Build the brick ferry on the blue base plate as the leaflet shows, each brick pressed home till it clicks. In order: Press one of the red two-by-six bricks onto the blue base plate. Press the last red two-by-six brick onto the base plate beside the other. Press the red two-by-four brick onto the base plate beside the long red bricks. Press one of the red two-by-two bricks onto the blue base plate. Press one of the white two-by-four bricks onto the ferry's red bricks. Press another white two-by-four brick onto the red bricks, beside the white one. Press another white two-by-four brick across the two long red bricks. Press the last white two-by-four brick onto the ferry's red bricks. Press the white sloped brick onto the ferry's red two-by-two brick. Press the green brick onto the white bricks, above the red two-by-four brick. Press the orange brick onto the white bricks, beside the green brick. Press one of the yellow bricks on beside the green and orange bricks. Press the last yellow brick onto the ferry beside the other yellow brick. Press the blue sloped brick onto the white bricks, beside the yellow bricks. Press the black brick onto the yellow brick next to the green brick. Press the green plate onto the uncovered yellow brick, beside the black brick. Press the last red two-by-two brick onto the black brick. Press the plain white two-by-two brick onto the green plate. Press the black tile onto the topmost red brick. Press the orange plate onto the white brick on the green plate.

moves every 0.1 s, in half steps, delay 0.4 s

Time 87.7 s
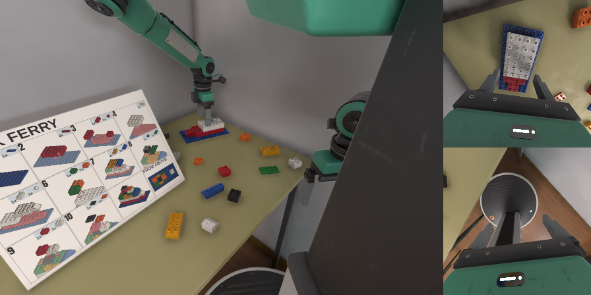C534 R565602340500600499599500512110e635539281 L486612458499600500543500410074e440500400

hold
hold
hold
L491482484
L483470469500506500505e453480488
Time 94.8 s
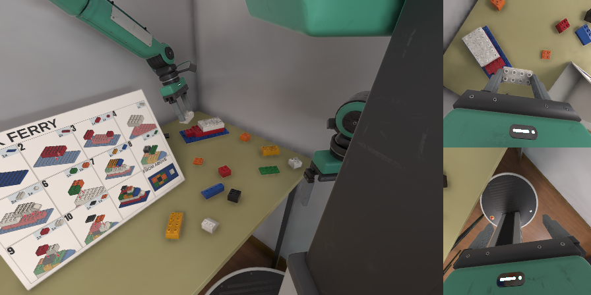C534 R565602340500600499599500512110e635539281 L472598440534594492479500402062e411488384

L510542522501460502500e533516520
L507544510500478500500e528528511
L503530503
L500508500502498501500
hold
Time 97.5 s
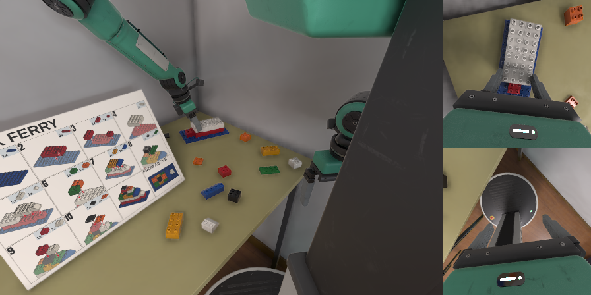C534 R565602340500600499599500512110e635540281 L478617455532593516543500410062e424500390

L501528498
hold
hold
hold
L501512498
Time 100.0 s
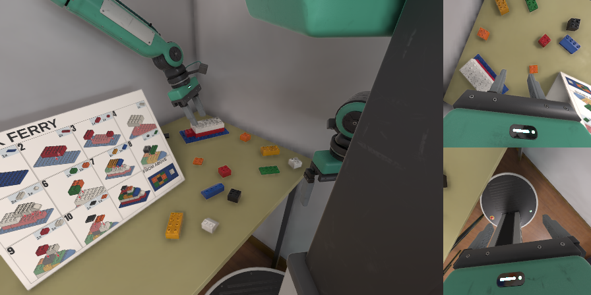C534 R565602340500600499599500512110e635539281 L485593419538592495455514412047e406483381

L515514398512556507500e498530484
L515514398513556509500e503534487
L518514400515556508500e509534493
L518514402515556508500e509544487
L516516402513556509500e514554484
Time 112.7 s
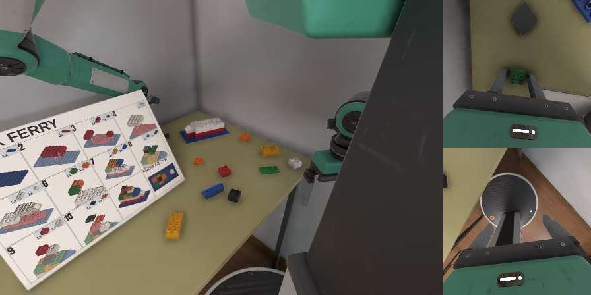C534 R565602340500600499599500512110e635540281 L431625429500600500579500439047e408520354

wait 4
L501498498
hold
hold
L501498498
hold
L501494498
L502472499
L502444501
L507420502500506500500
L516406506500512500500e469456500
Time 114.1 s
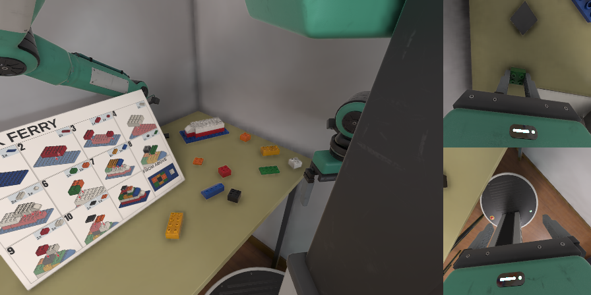C534 R565602340500600499599500512110e635540281 L431625429500600500579500439030e408520354

L531404516500514500500
L549416526498514501500
L569446539498514501500
L584476549500516500500
L592494553500516500500
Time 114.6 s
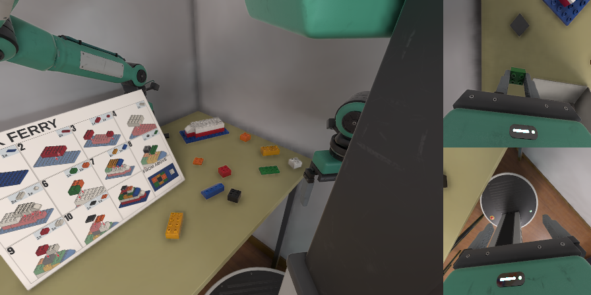C534 R565602340500600499599500512110e635540281 L433609430500600501576500435030e402512352

L591502552500514500500
L593504551502514499500
L591504552502516499500
L591502552500516500500e572508565
L591504552501516502500
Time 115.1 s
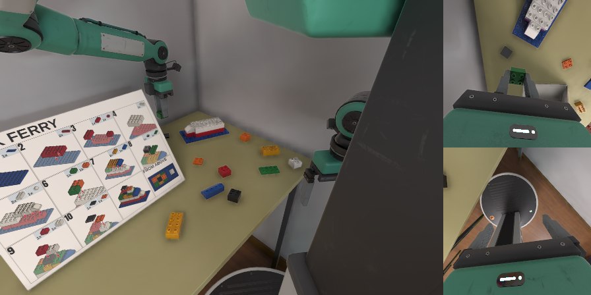C534 R565602341500600499599500512110e635540281 L452597442500600500566500425030e409513364

L592504553502514499500
L589510552500514500500
L584520547500516500500
L576532541502514499500
L549542526502508499500
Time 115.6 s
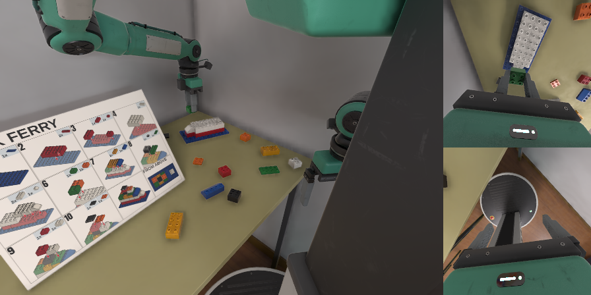C534 R565602340500600499599500512110e635539281 L477598456500600500554500416030e428517381

L522544511502504501500
L507530502
hold
hold
hold
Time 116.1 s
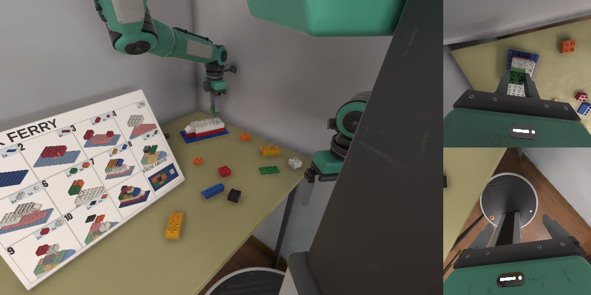C534 R565602341500600499599500512110e635539281 L498606468500600499544499410030e453519393

hold
hold
L498498499
hold
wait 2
L499506496
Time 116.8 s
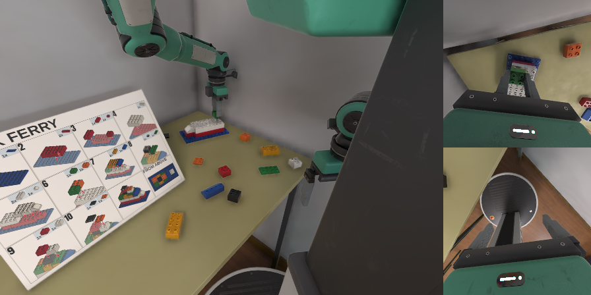C534 R565602340500600499599500512110e635539281 L499610469500600500543500410030e457520393

L499514496
L501510496
hold
hold
hold
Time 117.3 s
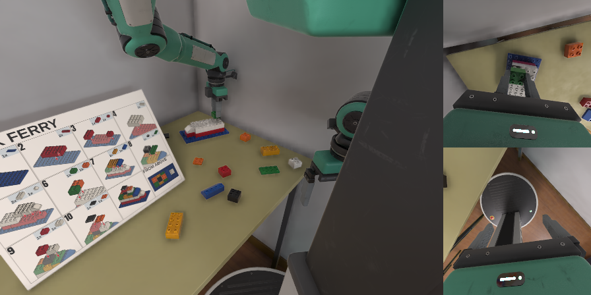C534 R565602340500600499599500512110e635539281 L498611469500600500543500410030e457521393

hold
L499500498
hold
L499500498
L499500498
L499502498
L501506498
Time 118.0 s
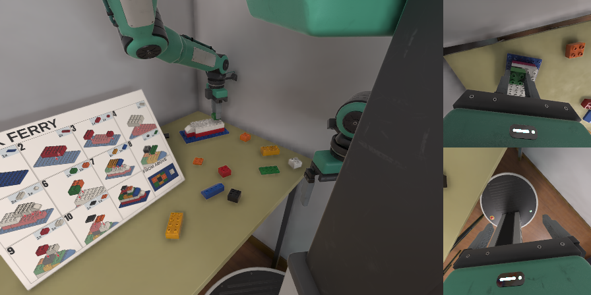C534 R565602340500600499599500512110e635539281 L498613469500600500543500410030e457521393

L501512496
L501518496
L500522494
L500524494
hold
hold
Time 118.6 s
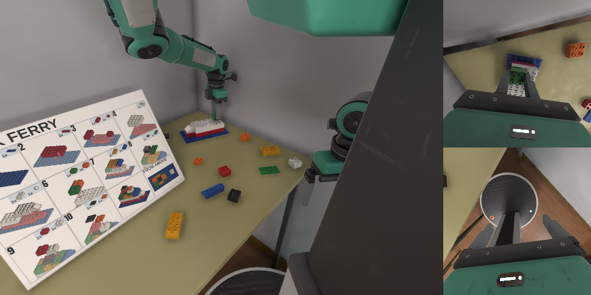C534 R565602340500600499599500512110e635539281 L498613469500600500543500410030e458521393

hold
L499506496
L499500498498500499512
L499498498
L501498498500500500500
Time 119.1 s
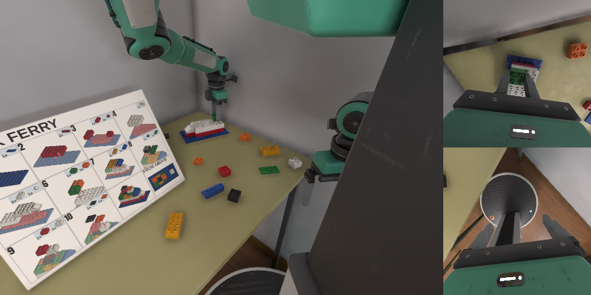C534 R565602340500600499599500512110e635540281 L498614469500600501543501410030e459522393

hold
L499492498
L499474498
L503450495502498499505e463482502
L510428483503492497500
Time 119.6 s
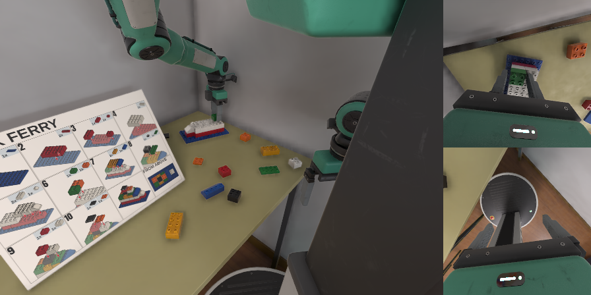C534 R565602341500600499599500512110e635540281 L498614469500600500543500410042e459522393

L522422467507484494500
L541452445508478492500
L559494430508476490500
L572522430508476490500
L579536439507476488500
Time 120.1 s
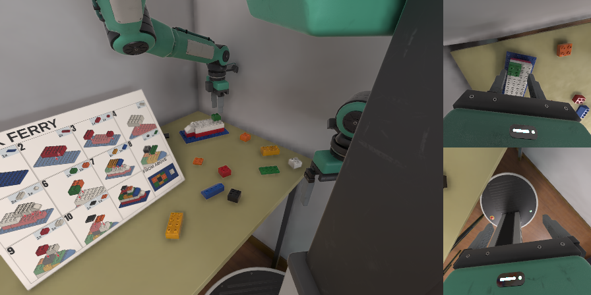C534 R565602341500600499599500512110e635539281 L500602466502600502547501412047e451519392

L582542452507476488500
L582546467508478490500
L558552484504484493500e543528490
L529552494501492496500
L508532500
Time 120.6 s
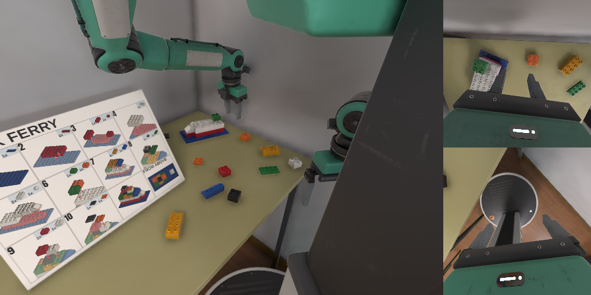C534 R565602340500600499599500512110e635539281 L518604450510599511566501425047e445527382

hold
L499498498
hold
hold
hold
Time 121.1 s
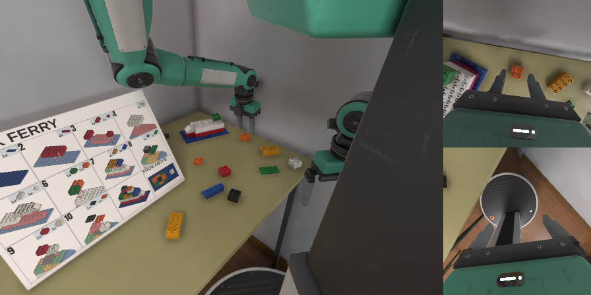C534 R565602341500600499599500512110e635540281 L529615447513598514573500432047e455534379

L499512498
L499528498
L499534498
L499532498502498499500
L501524498
L501512498
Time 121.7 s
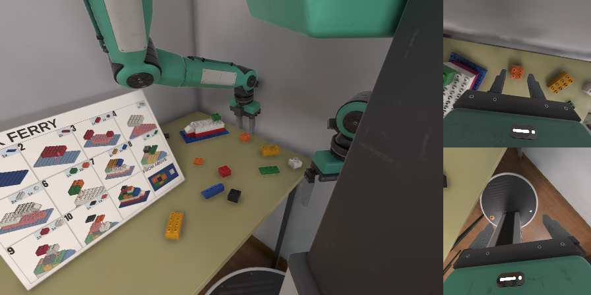C534 R565602340500600499599500512110e635540281 L529616447514598514573500432047e455534379

L499504498
hold
hold
L499498498500500500468
hold
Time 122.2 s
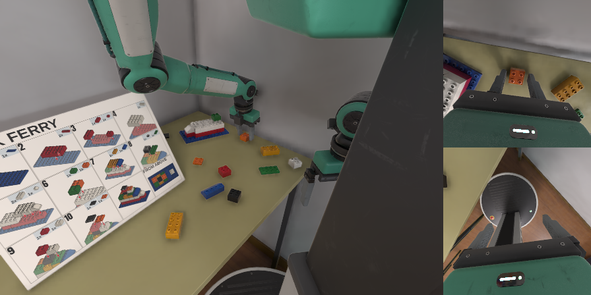C534 R565602340500600499599500512110e635540281 L529624446514598515574500432047e459537378

hold
hold
hold
hold
L498470499
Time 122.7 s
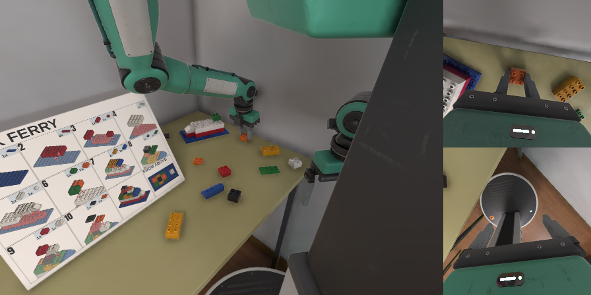C534 R565602340500600499599500512110e635540281 L529624446514598515574500432031e459537378

L498442499500494500500
L496428501500474500500
L493426504500454500500
L484428509500444500500e485492500
L475436513500442500500e488492501
L458456522500442500500
L443476528500442500500
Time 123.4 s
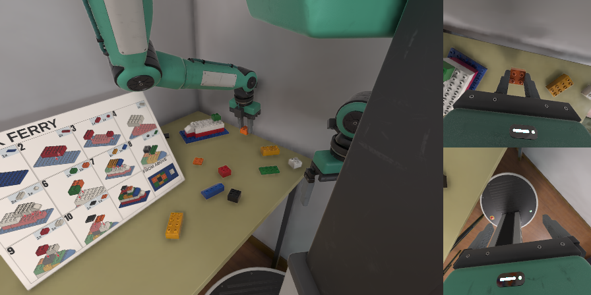C534 R565602341500600499599500512110e635540281 L528614447512598516579500439030e454535378

L436484532500440500500
L436490532501440502500
L438496532502442501500
L442504529502446501500
L458524520500462500500
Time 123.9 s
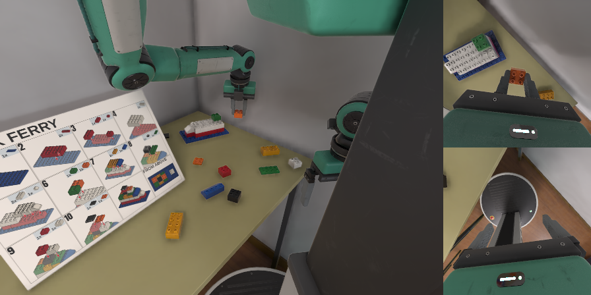C534 R565602340500600499599500512110e635539281 L519600452503598519599499490030e451535377

L480540510500480500500e513504503
L492528502e507502502
L498508501502498499500
hold
L499498496
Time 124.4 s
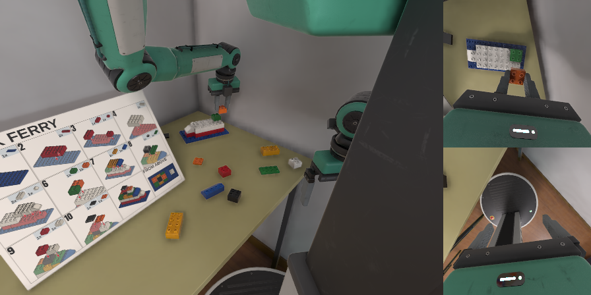C534 R565602340500600499599500512110e635539281 L503602460493598518592500539030e452535376

L499498498
L498506499
L498516499
L498524501
L498524501
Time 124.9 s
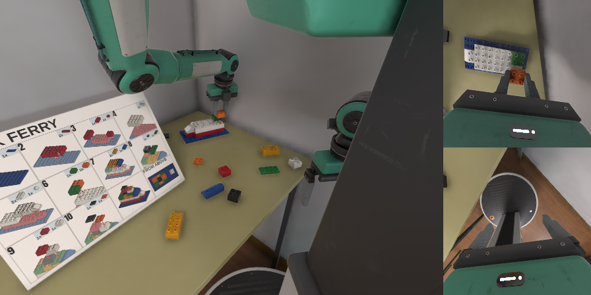C534 R565602340500600499599500512110e635539281 L502606461492598518590499543030e453536376

L500516500
L500508500
hold
hold
hold
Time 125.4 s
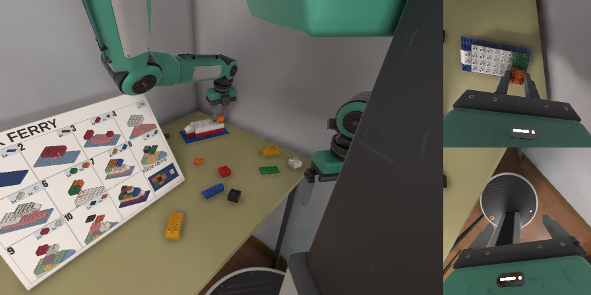C534 R565602340500600499599500512110e635539281 L501611461492598518590500543030e454537376

hold
L500500500
hold
L499500498
L499500498
L499502498
L501506498
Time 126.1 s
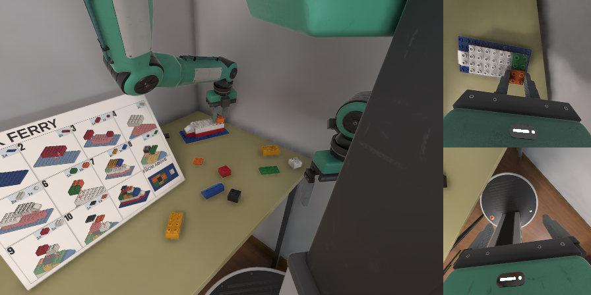C534 R565602340500600499599500512110e635539281 L501612462492598518590500543030e455537376

L499512496
L499516496
L499520496498500499500
L501518496
hold
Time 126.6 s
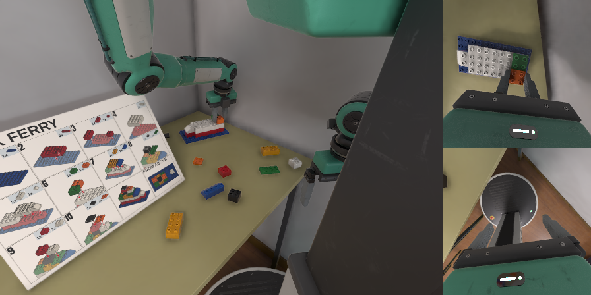C534 R565602340500600499599500512110e635539281 L501613462492598518590500543030e456537376

hold
L499508496
L499500498500500500512
L499498498
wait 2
L501494496
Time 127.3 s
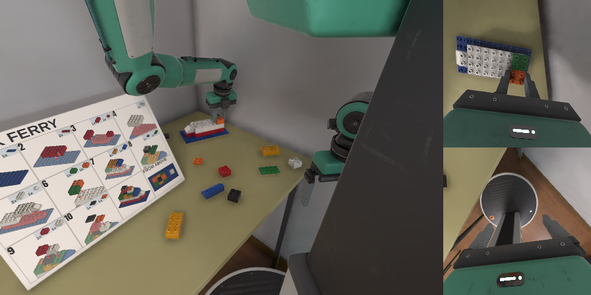C534 R565602340500600499599500512110e635540281 L501613462492598518590499543030e456537376

L501474496
L505452495500500500537
L516436481498504499500e478490504
L532432464494508500500
L547454445492510500500
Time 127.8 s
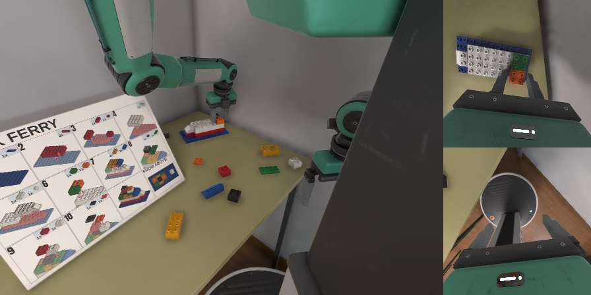C534 R565602340500600499599500512110e635540281 L501613462492598518590499543042e456537376

L562486431491512498500
L567510426491512498500
L567524427491512498500
L566530432491512496500e527520484
L568534431491512496500e529518486
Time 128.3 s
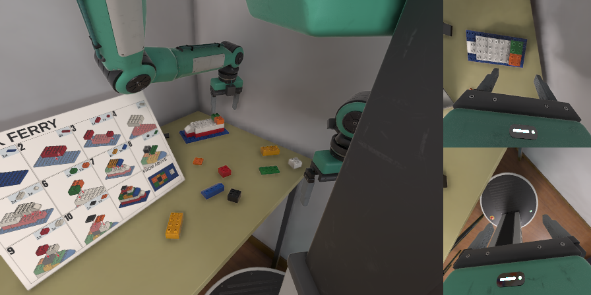C534 R565602340500600499599500512110e635539281 L508599454493599515592500538079e452536375

L569534435491512498500
L572532439491510498500
L579522449493510496500
L583516462493510496500
L566520477495508497500
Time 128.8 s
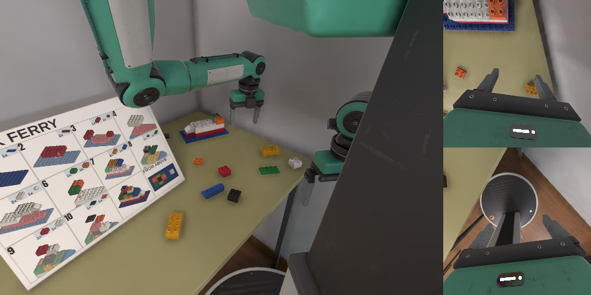C534 R565602340500600499599500512110e635540281 L526605435497600507596501527079e458542370

L543526490
L520518497
hold
hold
hold
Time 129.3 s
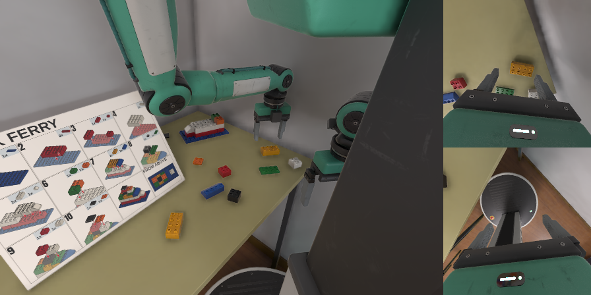C534 R565602340500600499599500512110e635540281 L547612423500600500598500518079e473546368

hold
L499518498
L498536499
L497538497
L499532498e507498502
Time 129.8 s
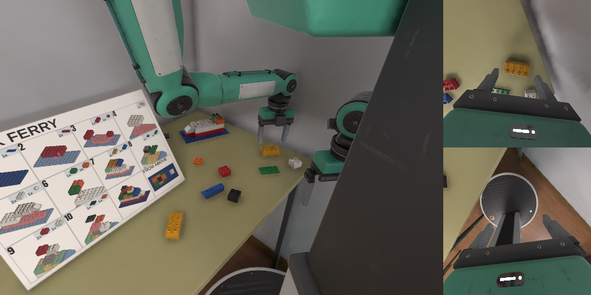C534 R565602341500600499599500512110e635540281 L550615423500600500598500518079e475546368

L499524498
L499512498
L499504498
L499500498
hold
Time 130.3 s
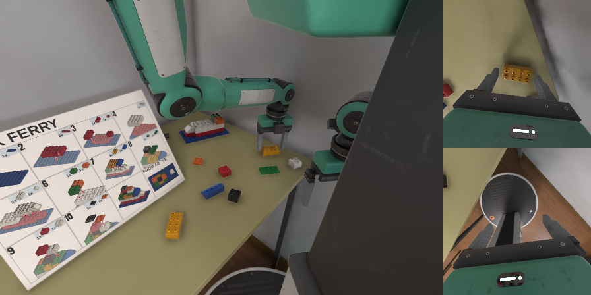C534 R565602340500600499599500512110e635539281 L549623422500600500598500518079e477546367

L499498498500500500468
hold
hold
hold
hold
